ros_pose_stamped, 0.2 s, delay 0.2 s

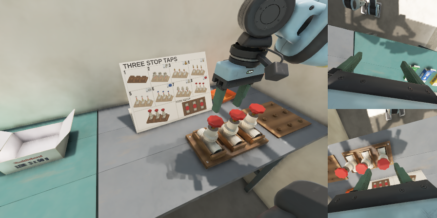R 426 -308 1026, 1 0 -100, 1 100 0, 64. L 349 260 995, 0 0 -100, 0 100 0, 110. Base. Camera 218 -32 1246, 73 -29 -62, -37 -93 0
right_pose: {position: {x: 0.4256, y: -0.3077, z: 1.0263}, orientation: {x: 0.006, y: 1.000, z: -0.001, w: 0.004}}
right_gripper: {position: 0.0641}
left_pose: {position: {x: 0.3491, y: 0.2602, z: 0.9953}, orientation: {x: 0.000, y: -1.000, z: 0.000, w: 0.000}}
left_gripper: {position: 0.1100}
base: {forward: 0.0000, left: 0.0000, turn_left: 0.000}

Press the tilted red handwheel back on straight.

right_pose: {position: {x: 0.4002, y: -0.3084, z: 1.0425}, orientation: {x: 0.007, y: 1.000, z: -0.001, w: 0.002}}
left_pose: {position: {x: 0.3488, y: 0.2602, z: 0.9953}, orientation: {x: 0.000, y: -1.000, z: 0.000, w: 0.000}}
